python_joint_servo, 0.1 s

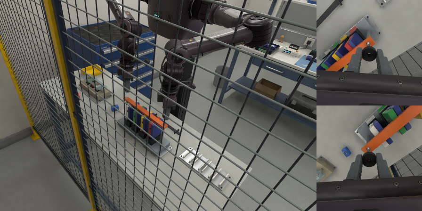R joints 105 -6 -120 87 -59 16 -140, 431 72 1075, 0 0 -100, 60 80 0, 27. L joints 100 66 -116 108 -73 -1 87, 432 328 1074, 0 0 -100, 69 72 0, 28. Torso joints 927. Base. Camera 975 728 1651, -60 -50 -62, -69 72 9
right.servo_j([1.830, -0.097, -2.100, 1.525, -1.027, 0.278, -2.436])
right.gripper.move(0.027)
left.servo_j([1.748, 1.148, -2.021, 1.882, -1.270, -0.025, 1.523])
left.gripper.move(0.028)
torso.move(0.927)
base.move(0.000, 0.000, 0.000)

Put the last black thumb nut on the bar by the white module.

right.servo_j([1.831, -0.093, -2.097, 1.530, -1.026, 0.279, -2.434])
right.gripper.move(0.018)
left.servo_j([1.718, 1.155, -1.977, 1.883, -1.291, -0.032, 1.965])
left.gripper.move(0.018)
base.move(0.000, 0.000, 0.001)
